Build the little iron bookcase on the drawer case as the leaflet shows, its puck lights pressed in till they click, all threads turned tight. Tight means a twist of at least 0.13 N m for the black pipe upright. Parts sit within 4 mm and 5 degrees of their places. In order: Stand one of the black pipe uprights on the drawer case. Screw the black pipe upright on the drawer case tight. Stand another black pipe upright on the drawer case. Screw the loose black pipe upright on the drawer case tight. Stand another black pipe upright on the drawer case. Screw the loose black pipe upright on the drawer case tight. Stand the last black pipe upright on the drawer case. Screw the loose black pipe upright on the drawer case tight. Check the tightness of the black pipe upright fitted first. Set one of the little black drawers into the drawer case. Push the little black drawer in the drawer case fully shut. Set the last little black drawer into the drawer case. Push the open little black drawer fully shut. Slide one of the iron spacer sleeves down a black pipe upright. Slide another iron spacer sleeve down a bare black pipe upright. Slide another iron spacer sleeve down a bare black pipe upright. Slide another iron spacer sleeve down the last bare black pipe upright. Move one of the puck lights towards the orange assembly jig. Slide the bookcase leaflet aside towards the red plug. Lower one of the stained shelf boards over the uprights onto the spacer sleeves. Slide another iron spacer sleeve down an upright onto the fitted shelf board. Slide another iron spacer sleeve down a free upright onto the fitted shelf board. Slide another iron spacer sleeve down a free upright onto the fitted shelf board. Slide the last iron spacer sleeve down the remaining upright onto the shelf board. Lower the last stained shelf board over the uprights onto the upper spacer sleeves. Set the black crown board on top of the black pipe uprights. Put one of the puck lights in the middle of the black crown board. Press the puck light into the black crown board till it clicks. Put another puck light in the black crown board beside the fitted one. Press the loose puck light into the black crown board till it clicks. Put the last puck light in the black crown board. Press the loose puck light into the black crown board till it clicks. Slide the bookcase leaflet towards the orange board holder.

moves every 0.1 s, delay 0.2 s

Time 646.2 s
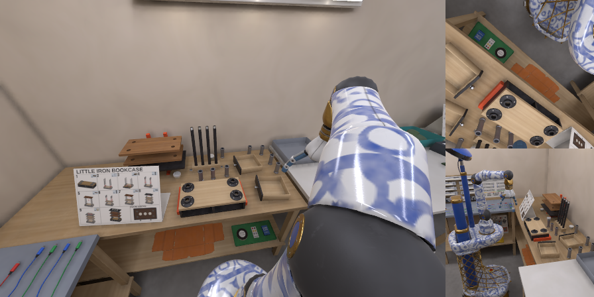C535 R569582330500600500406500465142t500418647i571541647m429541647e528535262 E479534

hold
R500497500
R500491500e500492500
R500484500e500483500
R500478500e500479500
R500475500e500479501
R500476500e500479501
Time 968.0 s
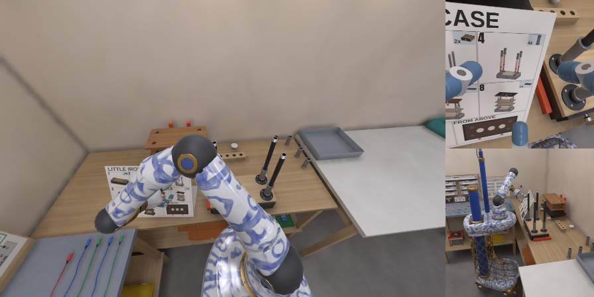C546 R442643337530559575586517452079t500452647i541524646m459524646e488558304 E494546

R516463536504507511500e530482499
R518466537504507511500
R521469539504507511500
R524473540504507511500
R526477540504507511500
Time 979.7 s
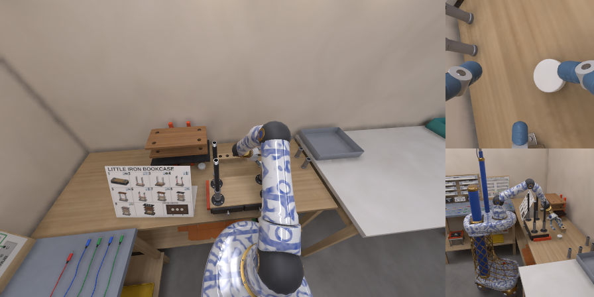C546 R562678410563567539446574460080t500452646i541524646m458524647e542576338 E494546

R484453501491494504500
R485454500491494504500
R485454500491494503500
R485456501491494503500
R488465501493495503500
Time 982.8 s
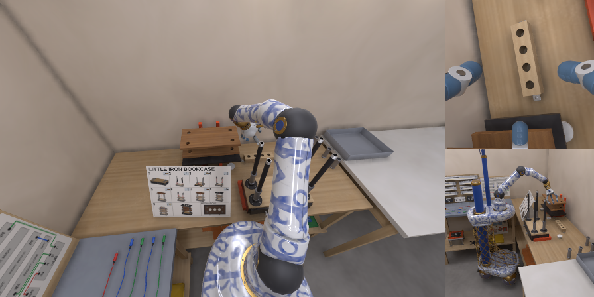C546 R548639410550581530450555434080t500452646i541524646m458524647e545555322 E494546

R484498489495495502500t500510500i491495500m509495500
R474496483492492504500t500508500i494496500m507496500
R466495479489489506500t500509499i488493498m512493498
R462495477488488507500t500501500i499499500m502499500
R462496475488488507500t500504500i496497500m505497499
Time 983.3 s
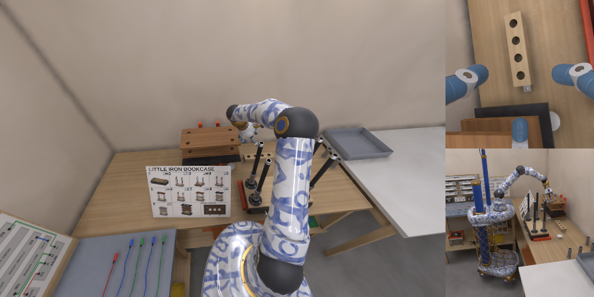C546 R542639406545585528453549427065t500460646i535521646m465521647e545553320 E494546

R464495475488487508500t500516496i482490494m519489493
R466495474489487508500t500501500i500500501m500499500
R468496473489487509500
R469495472489487509500m490506503
R471495471490487509500t500497501
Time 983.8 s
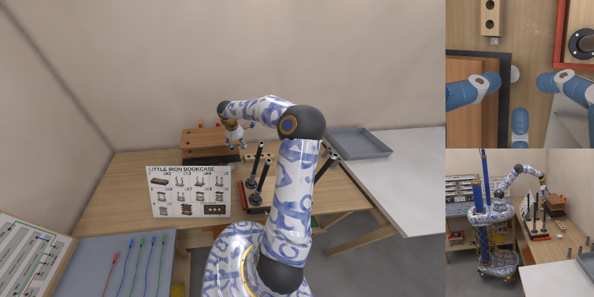C546 R522637392528594518468527409036t500472644i522513644m479512643e545550316 E494546

R472496471491487510500i501501500
R473496470491486510500
R476496471492487510500
R482497476494490508500
R488498483496493506500
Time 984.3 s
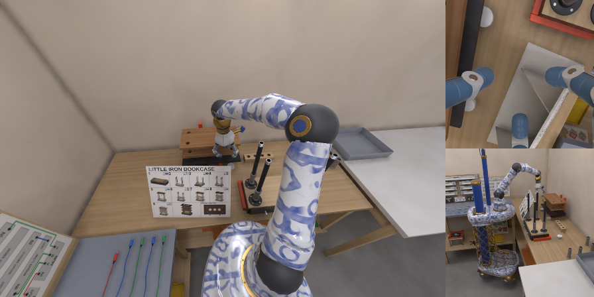C546 R505635376509599506490507401056t500464647i531518647m469518646e547547312 E494546

R493499492497496503500
hold
R500500500
hold
hold
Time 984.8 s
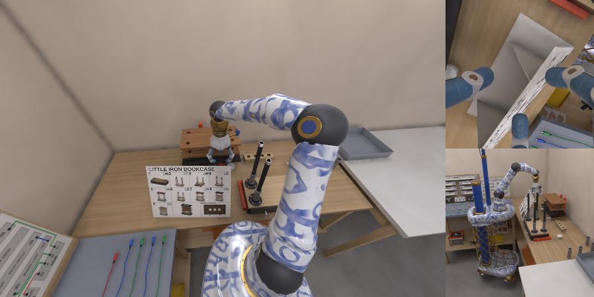C546 R499634368501600500501500400056t500464647i531518647m469518646e549546310 E494546

R500503498
R500507495500500501500
R501512491e505500499
R501517489501501501500
R500520488
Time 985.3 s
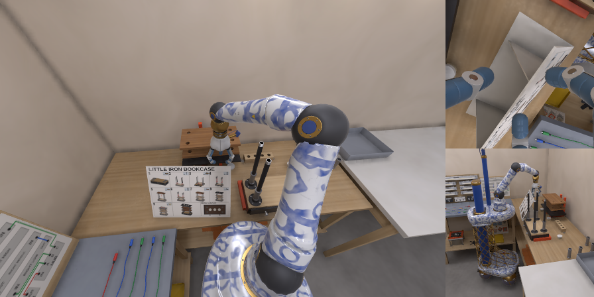C546 R499635367500600500501500400056t500464647i531518647m469518646e550546310 E494546

R500520488
R500518493
R500515499
R500510502
R500505503
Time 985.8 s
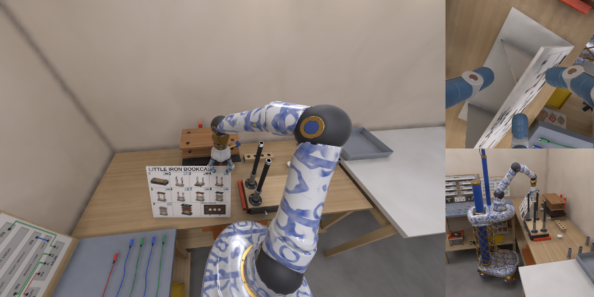C546 R499646362499600501500501400056t500464647i531518647m469518646e551546310 E494546

R500502502
hold
hold
Rt500510500
Rt500515502
